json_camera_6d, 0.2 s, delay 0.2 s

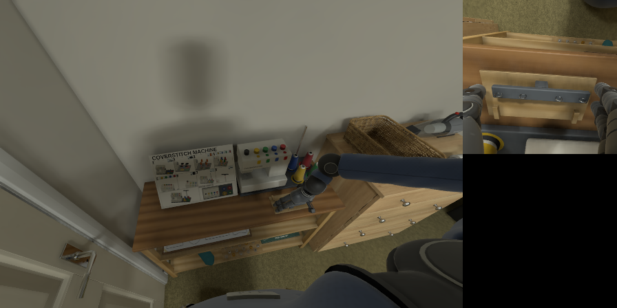R 323 260 907, -4 54 84, -98 15 -14, 152, tips 0 -92 177, 15 90 178, -15 91 178. Base. Camera 876, 0 -70 -71
{"arm": {"position": [0.323, 0.260, 0.907], "rotation": [0.203, 0.826, -0.525, -0.978, 0.150, -0.142], "gripper": 0.152, "thumb": [0.000, -0.092, 0.177], "index": [0.015, 0.090, 0.178], "middle": [-0.015, 0.091, 0.178]}, "base": [0.000, 0.000, 0.000]}

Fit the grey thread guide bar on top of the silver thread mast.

{"arm": {"position": [0.321, 0.265, 0.913], "rotation": [0.202, 0.828, -0.523, -0.979, 0.148, -0.143], "gripper": 0.152, "thumb": [0.000, -0.089, 0.177], "index": [0.015, 0.087, 0.178], "middle": [-0.015, 0.088, 0.178]}, "base": [0.000, 0.000, 0.000]}
